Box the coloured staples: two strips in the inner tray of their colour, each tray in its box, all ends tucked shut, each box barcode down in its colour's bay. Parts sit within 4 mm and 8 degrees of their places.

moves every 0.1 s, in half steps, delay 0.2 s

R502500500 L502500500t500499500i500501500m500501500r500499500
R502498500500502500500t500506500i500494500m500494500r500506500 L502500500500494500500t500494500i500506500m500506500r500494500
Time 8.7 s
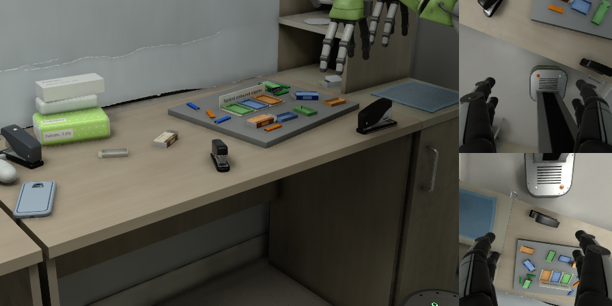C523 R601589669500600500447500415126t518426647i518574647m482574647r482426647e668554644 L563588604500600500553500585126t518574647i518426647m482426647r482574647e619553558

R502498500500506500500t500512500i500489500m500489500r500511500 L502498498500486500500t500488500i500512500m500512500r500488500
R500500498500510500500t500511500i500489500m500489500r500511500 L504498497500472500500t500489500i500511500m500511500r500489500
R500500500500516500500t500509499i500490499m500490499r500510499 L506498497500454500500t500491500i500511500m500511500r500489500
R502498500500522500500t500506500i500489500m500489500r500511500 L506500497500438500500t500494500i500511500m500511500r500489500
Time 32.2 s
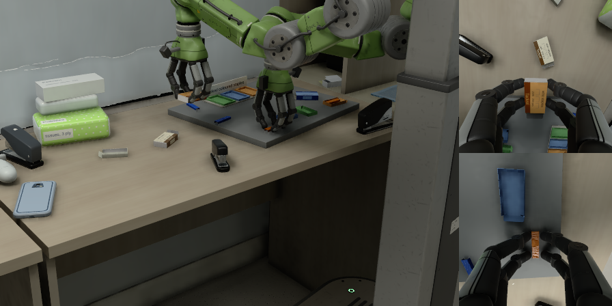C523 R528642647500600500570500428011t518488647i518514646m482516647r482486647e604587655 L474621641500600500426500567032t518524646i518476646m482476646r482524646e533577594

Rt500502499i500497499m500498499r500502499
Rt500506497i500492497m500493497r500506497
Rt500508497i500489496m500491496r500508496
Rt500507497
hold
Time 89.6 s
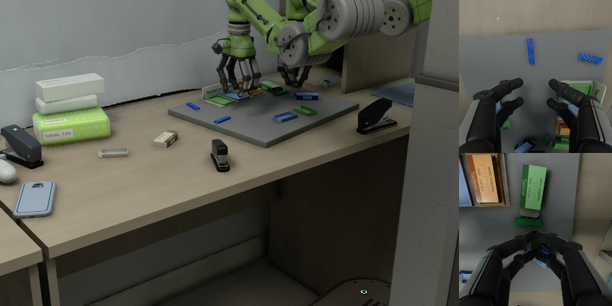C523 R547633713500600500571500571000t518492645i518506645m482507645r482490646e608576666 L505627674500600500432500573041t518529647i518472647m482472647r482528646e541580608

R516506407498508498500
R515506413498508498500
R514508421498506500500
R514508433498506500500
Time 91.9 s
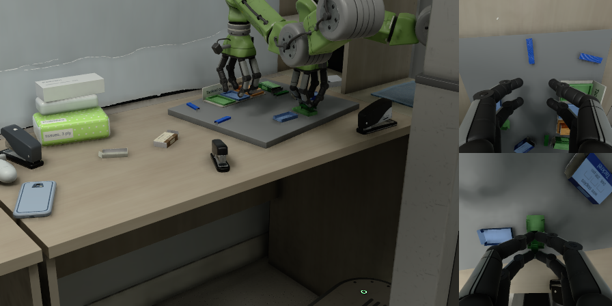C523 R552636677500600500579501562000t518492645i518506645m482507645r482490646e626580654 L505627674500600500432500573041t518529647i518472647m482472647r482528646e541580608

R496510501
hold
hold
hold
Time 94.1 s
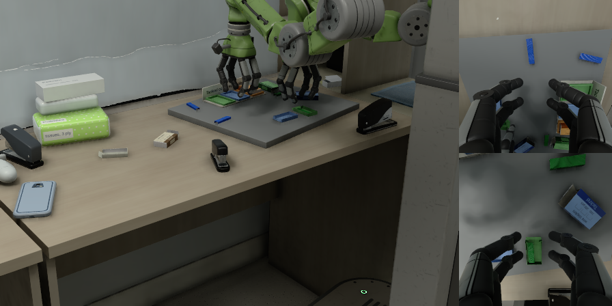C523 R546635689501600498579500561044t518470647i518529647m482530647r482470646e615579658 L505627674500600500432500573041t518529647i518472647m482472647r482528646e541580608

R465496592500502498500
R467500590500502500500
R468502584500502500500
R469506577500502500500
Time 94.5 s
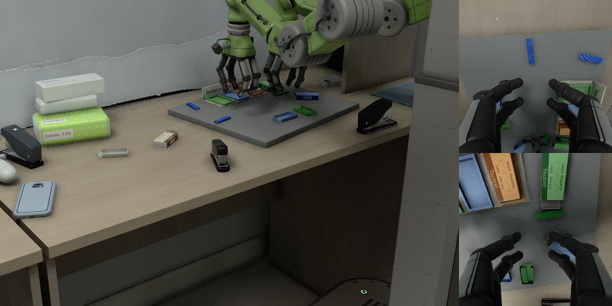C523 R538633709503600496580500560044t518470647i518529647m482530647r482470646e601576669 L505627674500600500432500573041t518529647i518472647m482472647r482528646e541580608

R472508569500502500500
R477508560
R483506545
R488502528500500502500
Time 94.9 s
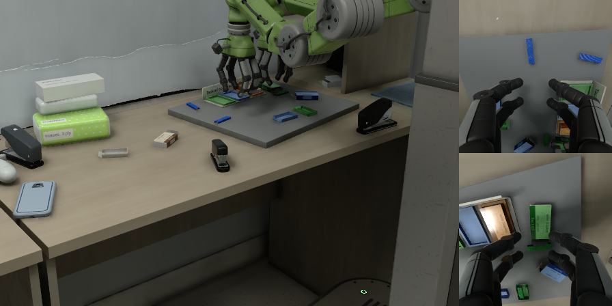C523 R531635726504600494581500559044t518470647i518529647m482530647r482470646e590572681 L505627674500600500432500573041t518529647i518472647m482472647r482528646e542580608

R496502513
R499500504
R500500500502500500500
hold
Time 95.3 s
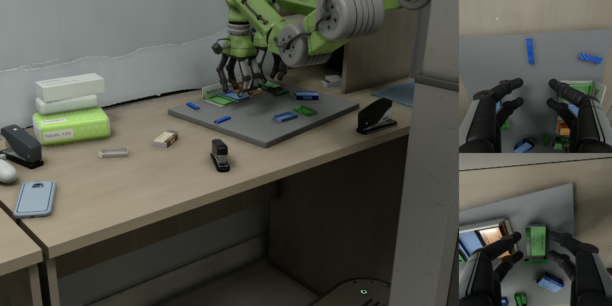C523 R528636733504600494581501559044t518470647i518529647m482530647r482470646e585570686 L505627674500600500432500573041t518529647i518472647m482472647r482528646e542580608

hold
hold
hold
hold
R500502500
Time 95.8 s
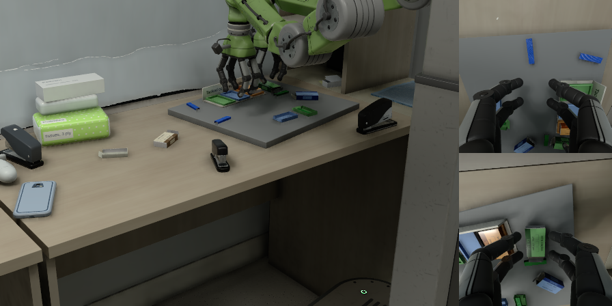C523 R528636733504600494581500559044t518470647i518529647m482530647r482470646e585570686 L505627674500600500432500573041t518529647i518472647m482472647r482528646e541580608

R500506500
R500512500
R500516498
R500518498
R502516498
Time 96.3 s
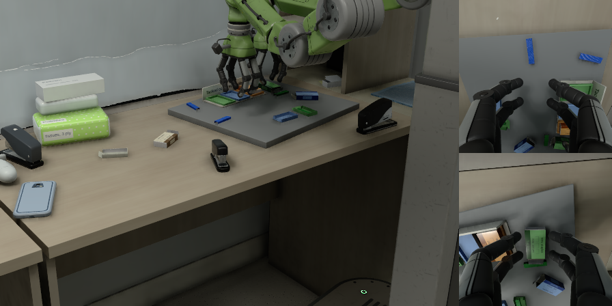C523 R528638733504600494581500559044t518470647i518529647m482530647r482470646e585570687 L505627674500600500432500573041t518529647i518472647m482472647r482528646e541580608

R502510500
R502506500
hold
R502502498i500501500
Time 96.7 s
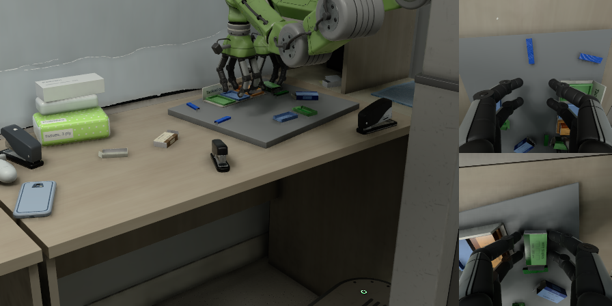C523 R528641733504600494581500559044t518470647i518529647m482530647r482470646e584571687 L505627674500600500432500573041t518529647i518472647m482472647r482528646e541580608

hold
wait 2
Re498508502
Re498518502 Le498502502
Ri500501500
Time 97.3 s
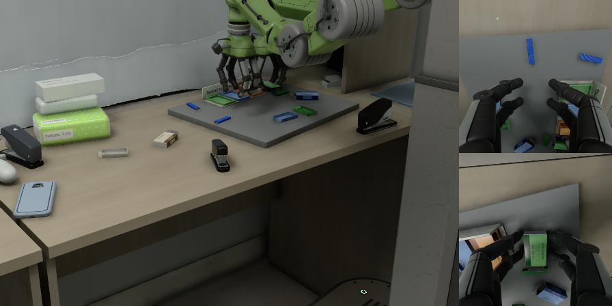C523 R528641734504600495581500558044t518470647i518529646m482530647r482470646e584571687 L505627674500600500432500573041t518529647i518472647m482472647r482528646e541580608

Rt500504500i500498500m500497500r500503500 Lt500497500i500504500m500504500r500498501
Rt500505500i500496500m500495500r500505500 Lt500491500i500509500m500510500r500492501
Rt500505500 Lt500488500i500513500m500513500r500488500
Rt500505500i500496500m500495500r500505500 Li500508500m500508500r500491500
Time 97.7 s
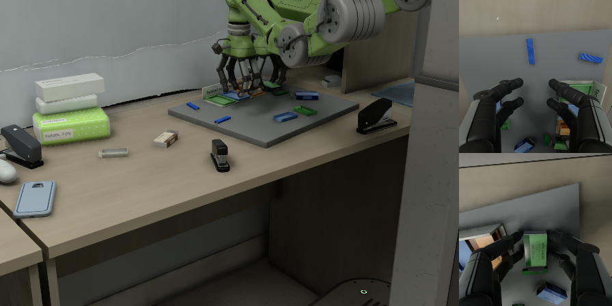C523 R528641734504600495581500558043t518470647i518530646m482529647r482470646e585574687 L505627674500600500432500573039t518528647i518473647m482472647r482528646e541581608

Ri500496500m500496500r500504500 Lt500496499i500507498m500507498r500493498
Rt500504500i500496500m500500499r500499500 Lt500498500i500503500m500503500r500498500
Rt500504498i500496499m500495498r500505498 Li500503499m500503499r500498499
Rt500507497i500491497m500489497r500511497 Lt500496499i500506498m500506498r500494498
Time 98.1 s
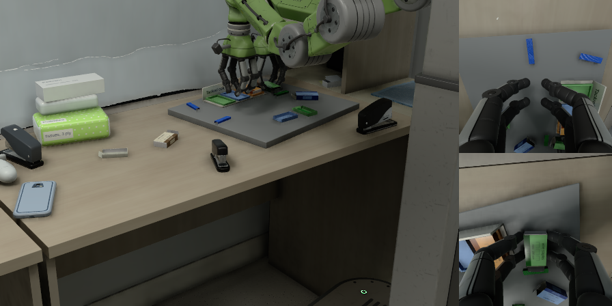C523 R528641734503600495581500559035t518475647i518526646m482525647r482475647e585574687 L505627674500600500432500573016t518516646i518484646m482484647r482517646e541581608

Rt500510497i500487496m500486496r500515496 Lt500499500i500501500m500501500r500499500
Lt500497499i500504499m500505499r500496499
Rr500513497 Lt500500501i500497502m500497502r500501502
Lm500497501r500501501
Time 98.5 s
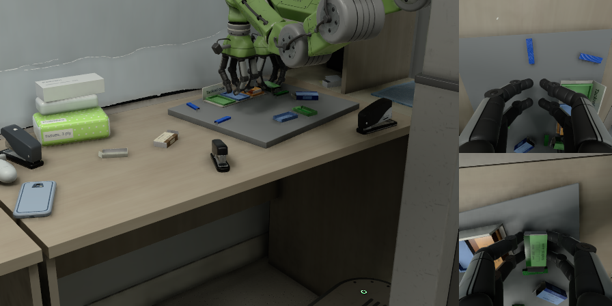C523 R528642734504600495581500559032t518477646i518525646m482524646r482477646e585574687 L505627674500600500432500573010t518514646i518488645m482488646r482513645e541581608

Lt500501501i500497501
hold
hold
hold
R502498498
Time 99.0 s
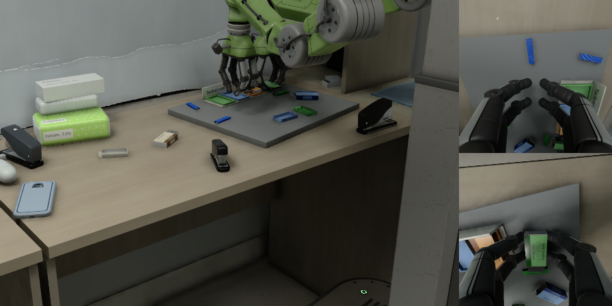C523 R528642734504600495581500559032t518477646i518525646m482524646r482477646e585574687 L505627674500600500432500573012t518514647i518486647m482486647r482514646e541581608

R502492498
R504482497 L502500502
R515474494 L509500509
R530470487500502500500 L517502520
R553474478500502502500 L530506536
R571476471502502502500 L543510554
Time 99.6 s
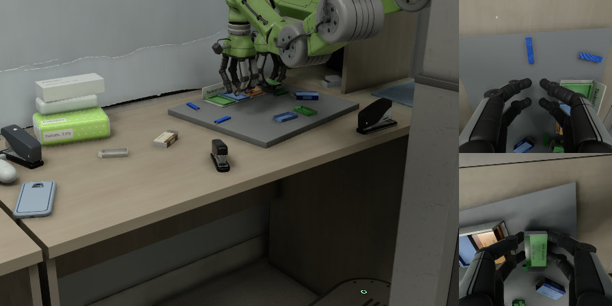C523 R529639733504600495581500559032t518477646i518525646m482524646r482477646e586573686 L505627675500600500432500573012t518514647i518486647m482486647r482514646e541581609

R586482467502504500500 L555514569
R590484464502504500500 L558514576502500500500
R588486465502504500500 L558514576
R582488467502502500500 L555512573
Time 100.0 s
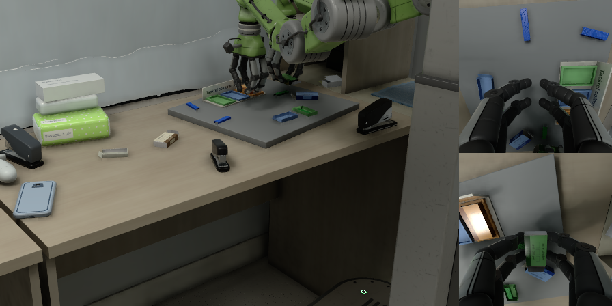C523 R543634728502600496582501557032t518477646i518525646m482524646r482477646e598577677 L513630686500600499432500573012t518514647i518486647m482486647r482514646e542580616

R578488468502502500500 L553512567
R574488469502502500500 L548512566
R567490472 L546510562
R559492475500502500500 L545510558
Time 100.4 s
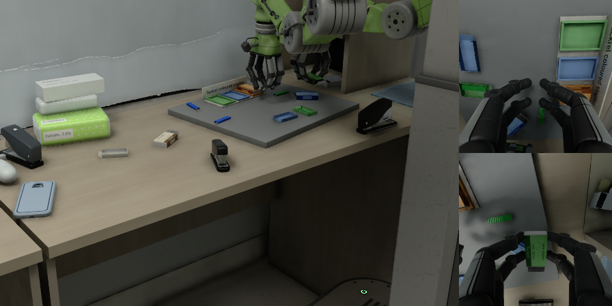C523 R561631721500600499583501555032t518477646i518525646m482524646r482477646e612578665 L525633702500600499432501573012t518514647i518486647m482486647r482514646e544578628

R545494477 L540510553
R530496481500502498500 L535506545
R500498498500500500500 L500500498500500500500
R498496498
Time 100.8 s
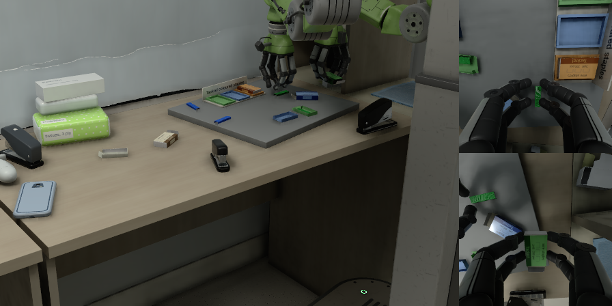C523 R572629717499600500584501555032t518477646i518525646m482524646r482477646e620578657 L534635714500600499432501573012t518514647i518486647m482486647r482514646e547573638

hold
hold
hold
R502500498 L502498500
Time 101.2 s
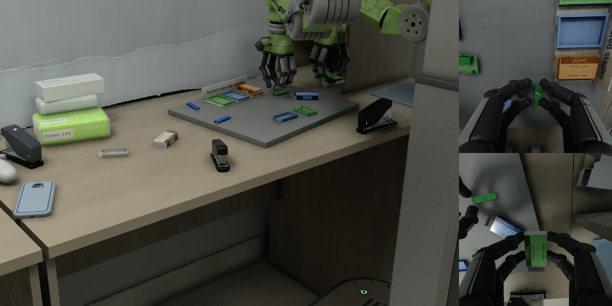C523 R571629717499600500584501555032t518477646i518525646m482524646r482477646e620578657 L534635714500600499432501573012t518514647i518486647m482486647r482514646e547573638

R500500500 L503500504502500500500
R496500503500500498500 L508500511
R495498507 L515502516502500500500
R495500507 L517502520
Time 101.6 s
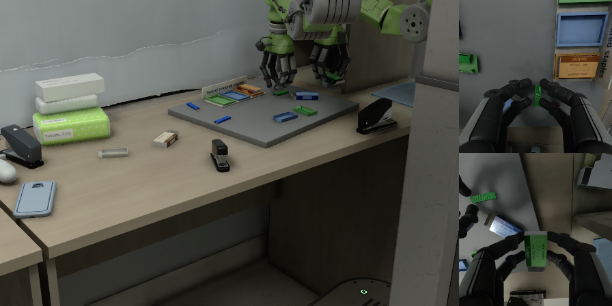C523 R571629717499600499584501555032t518477646i518525646m482524646r482477646e620578657 L534635714500600499432501573012t518514647i518486647m482486647r482514646e547573639

R495500507 L515502520502500500500
R496500503502500500500 L510500515
R498500500 L507500507
hold
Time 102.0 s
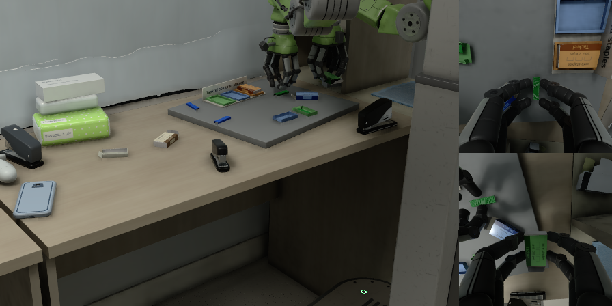C523 R570630719500600499584501555032t518477646i518525646m482524646r482477646e619578659 L537636719500600500432500573012t518514647i518486647m482486647r482514646e548571642

hold
R500498498
hold
hold
hold
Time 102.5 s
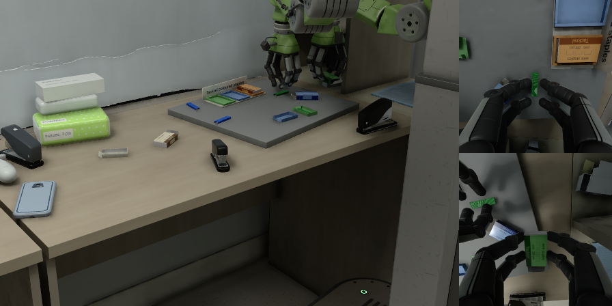C523 R570630719500600500584500555032t518477646i518525646m482524646r482477646e618578660 L538636720500600500432500573012t518514647i518486647m482486647r482514646e548570643

hold
hold
hold
R499498496t500508498m500487497r500513496
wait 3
L502502498
L502506498
L502512498
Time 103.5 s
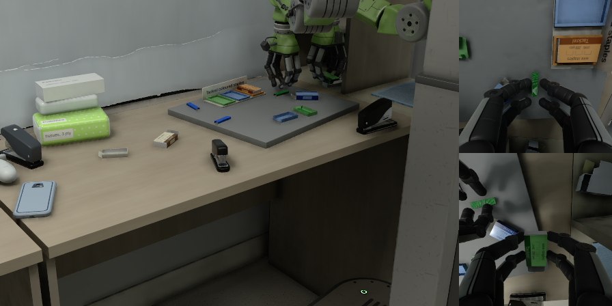C523 R570630719500600500584500555032t518477647i518525646m482524646r482477646e618578660 L538636720500600500432500573012t518514647i518486647m482486647r482514646e548570643

L502516498
L502516498
L502516498
L500510498
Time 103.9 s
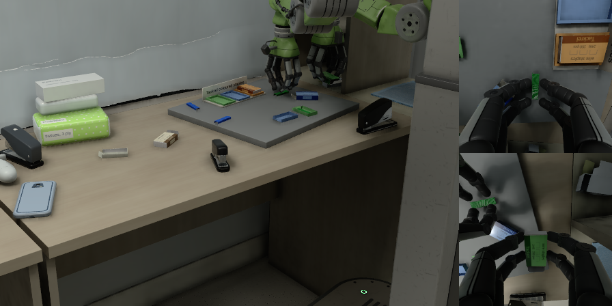C523 R570630719500600500584500555032t518477647i518525646m482524646r482477646e618578660 L538640720500600500432500573012t518514647i518486647m482486647r482514646e548570643

L499506496
hold
hold
hold
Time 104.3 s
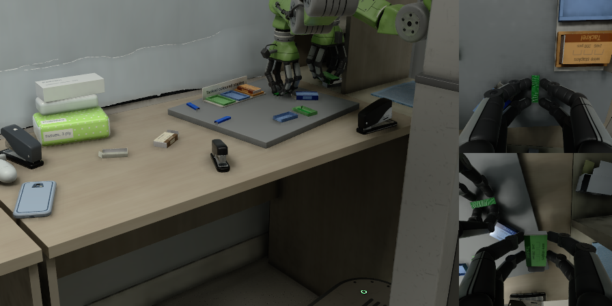C523 R570630719500600500584500555032t518477647i518525646m482524646r482477646e618578660 L538642720500600500432500573012t518514647i518486647m482486647r482514646e548571644

Lt500495500i500505500m500505500r500496500
L500500498
Lt500497500i500505500m500505500r500495500
Lt500497498i500505498m500504498r500497498
R500498498 Lt500493497i500510496m500509496r500492497
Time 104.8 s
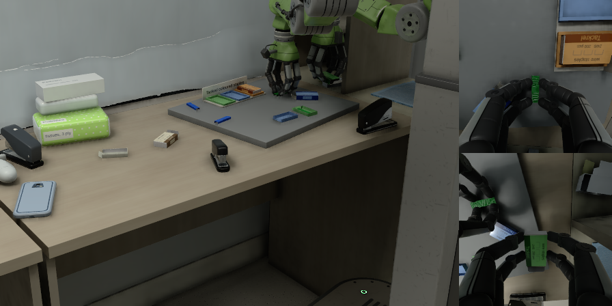C523 R570630719500600500584500555032t518477647i518525646m482524646r482477646e618578660 L538642720500600500432500573008t518512647i518487647m482488647r482512647e548571644

Lt500493497
Lr500492497
Lm500507497
L501506496
Lt500498499i500507497m500507497r500494497
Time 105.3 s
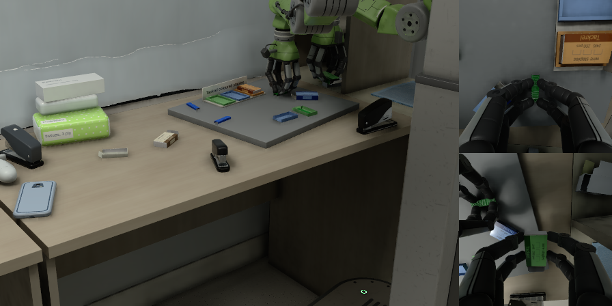C523 R570630719500600500584500555032t518477647i518525646m482524646r482477646e618578660 L538641720500600500432500573000t518507645i518491646m482492645r482508645e548571644

Lt500497498i500508496m500508496r500492496
L499506496t500496498i500509496m500509496r500491496
L499504496i500510496m500510496r500490496
L499498496
L501488492500506500500
L504476485500514500500
L510464470500530500500
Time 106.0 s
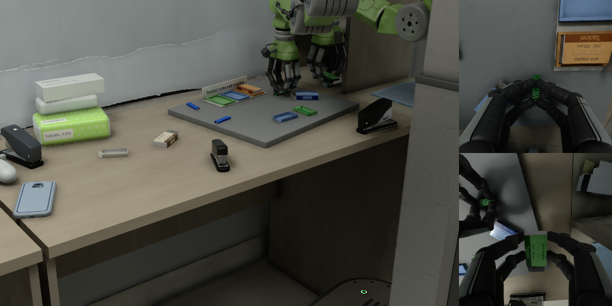C523 R570630719500600500584500555032t518477647i518525646m482524646r482477646e618578660 L538641720500600500432500574000t518507645i518493645m482492645r482509645e548571644

L517458451500550500500
L522460432500568500500
L526468419498584500500
L529480413498594500500
